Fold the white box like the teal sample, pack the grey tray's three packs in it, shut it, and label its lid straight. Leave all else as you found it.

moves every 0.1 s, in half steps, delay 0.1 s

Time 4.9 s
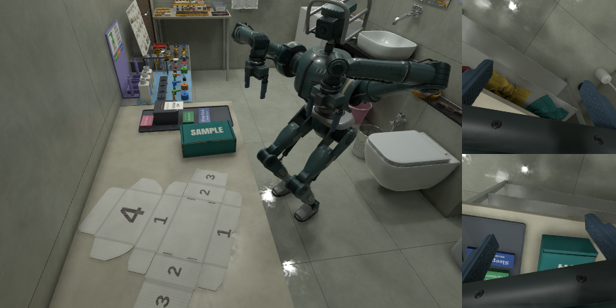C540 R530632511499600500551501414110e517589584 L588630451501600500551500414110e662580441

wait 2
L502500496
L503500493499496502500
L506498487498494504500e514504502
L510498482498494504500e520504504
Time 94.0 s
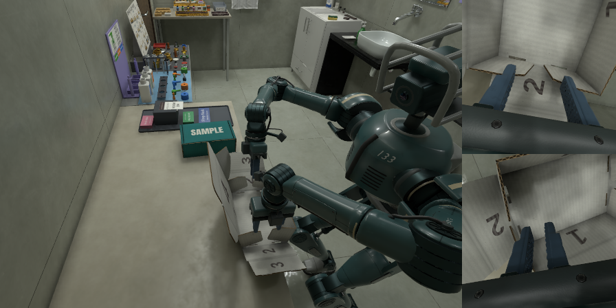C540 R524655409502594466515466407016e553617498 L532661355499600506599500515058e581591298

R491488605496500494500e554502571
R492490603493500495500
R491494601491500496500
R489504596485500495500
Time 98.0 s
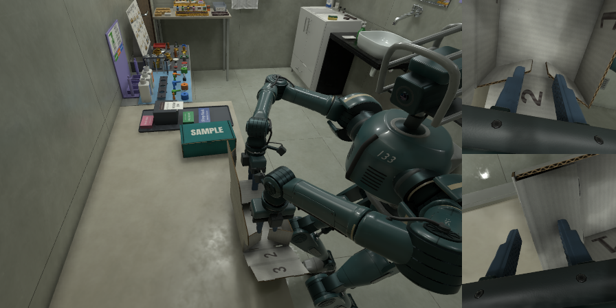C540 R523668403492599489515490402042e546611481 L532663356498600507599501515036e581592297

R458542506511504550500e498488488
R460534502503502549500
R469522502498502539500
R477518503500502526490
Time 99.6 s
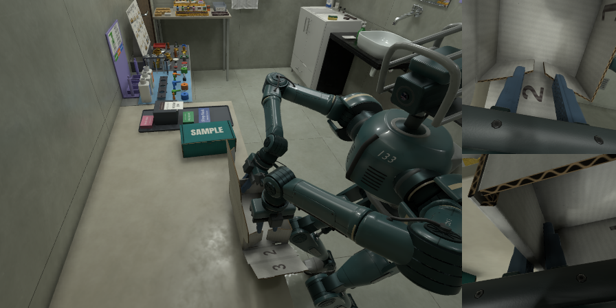C540 R514674405453588496514503401013e546609480 L532663356498600507599501515036e581592297

R495526507504504500500
R497536507504504500496
R500540509505504498500
R502542510
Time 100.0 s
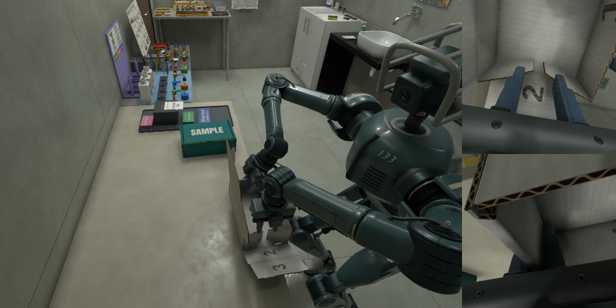C540 R514676405452587495515502401012e546610480 L532663356498600507599501515036e581592297

R502542510
R504542511506506496497
R504544511506504496497
R504544511508504497497
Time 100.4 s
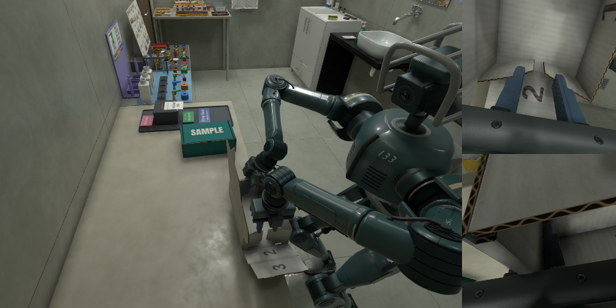C540 R514678405453588495514502401011e546611481 L532663356498600507599501515036e581592297

R504542511
hold
hold
hold
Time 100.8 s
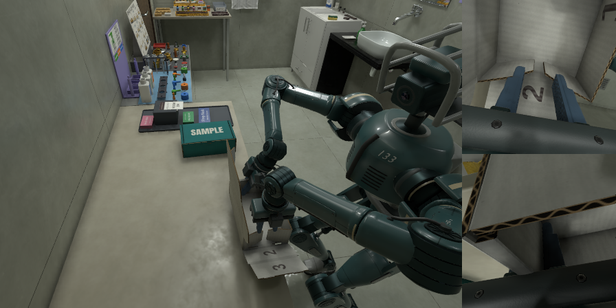C540 R514678405454589495514502401011e546611480 L532663356498600507599501515036e581592297

hold
R501530507504504502500 L503504497
R500522504 L502488494499502497500
R498512504502502501500 L501472487500514500500
R497504501 L503462477504528502500e522492479
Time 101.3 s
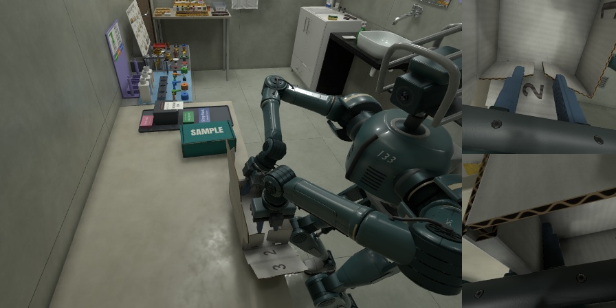C540 R515678405456589494514501401010e546611481 L532659354498600507600501508038e582591296

R497500501 L501460468507542505500e530500467
L502466461510550507478e533510460
R497502501 L505478459509554510500
R497502501502500501500 L506488461508554512500
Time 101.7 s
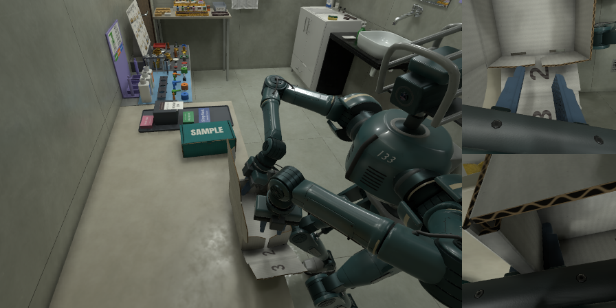C540 R514678405455589495514501401010e546611481 L533653347497599514597507477027e589593288

L509498465507554514500
L510500463507552514500
R500504500 L510502463506552516500
L510500463506552516500
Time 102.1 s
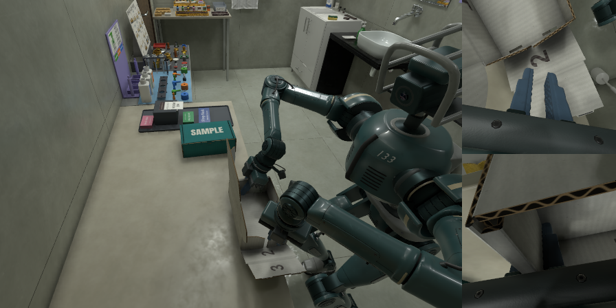C540 R514678405455589494515501401010e546611481 L535652339493597521580519443016e597599280

L511500464507554514500
L511500464507554514500e535520476
L511502465506552516500
L511500464506552516500
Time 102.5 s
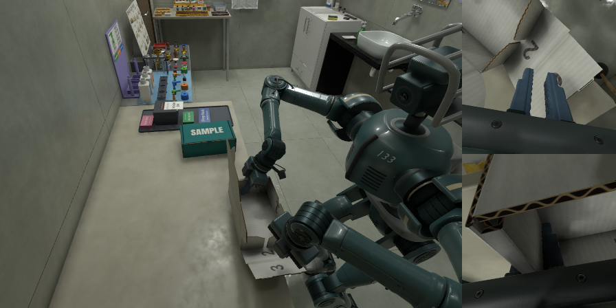C540 R514678405455589494515501401010e546611481 L538652332492595530549530418016e604604274

L514502458509552515500
L514504452511550514500
L513510440519534512500
L512516433524516510500
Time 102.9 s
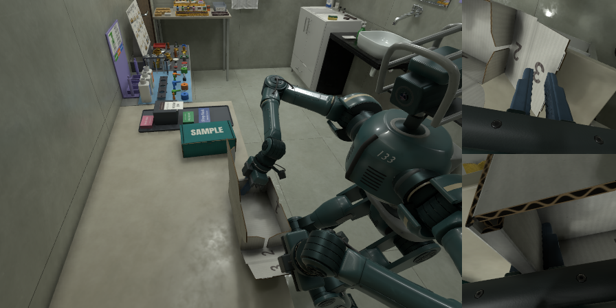C540 R514678405455589495515501401010e546611481 L541653319493590544515544412016e612611269

L510516441522506505500
R500504500501502503500 L506510461514502502500
L502506481506500501500
hold
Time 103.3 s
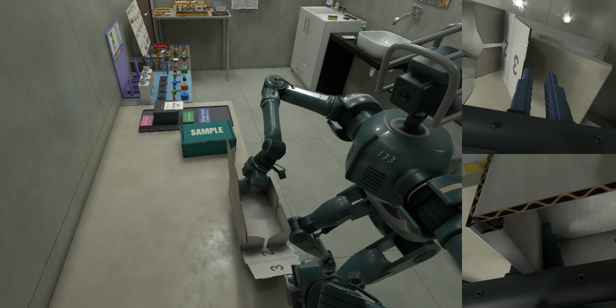C540 R514678405455589495515501401010e546611481 L542655312492585552513553416016e619616267

hold
hold
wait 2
L501500503
hold
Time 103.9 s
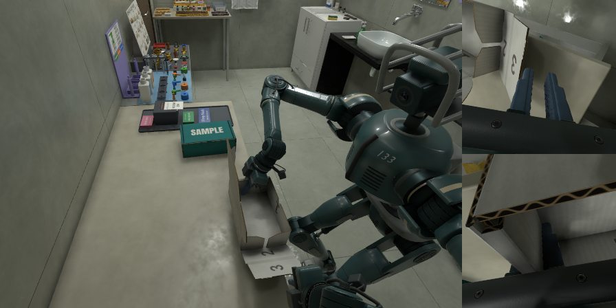C540 R514678405455589495515501401010e546611481 L542655313492585552513552416016e619616267

L500500500
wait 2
L498516499506500501500
L497534501510498502500
L497552503516498503500
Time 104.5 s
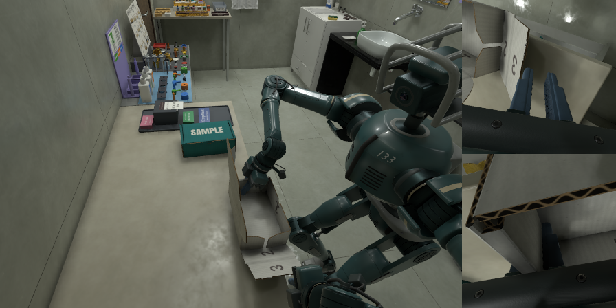C540 R514678405455589495515501401010e546611481 L542658312491583555513556418016e620617267

L496558509521498502500e508518497
L493546525521498502500e503510499
L491522546518498504500
L489490554518500504500
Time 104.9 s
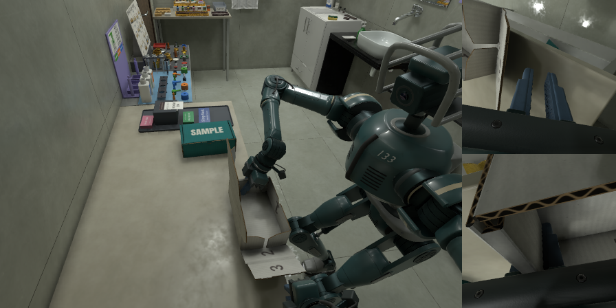C540 R514678405455589495515501401010e546611481 L541667317489575565513566426016e620620266

L491468551518500504510
L491468551520500504500
L489482554520500504517
L491502555516500503500
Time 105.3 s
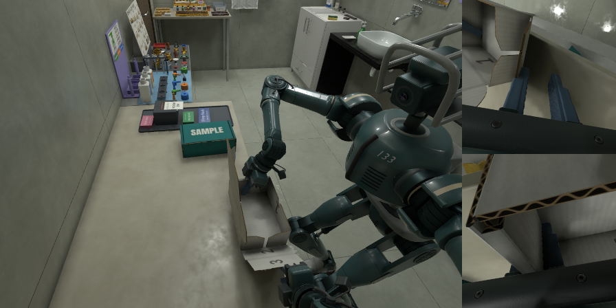C540 R514678405455589495515501401010e546611481 L538661329486563576511578438035e618621267

L491518555511500500512
L492524558506502501500
L491520561e470498509
L491512561492502499500e465484511
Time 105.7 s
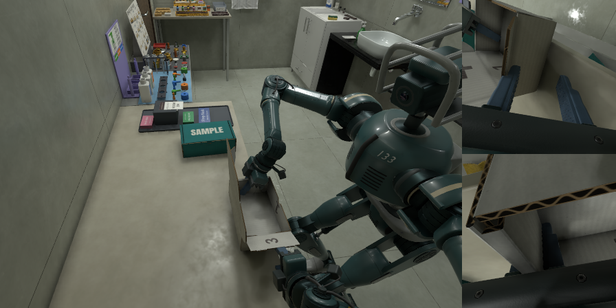C540 R514678406455589495514502401010e546611481 L536662338484557581510582444047e614622268

L491510566478502495503
L490512568465504491500
L483494549457502492500
L486492542453500493500
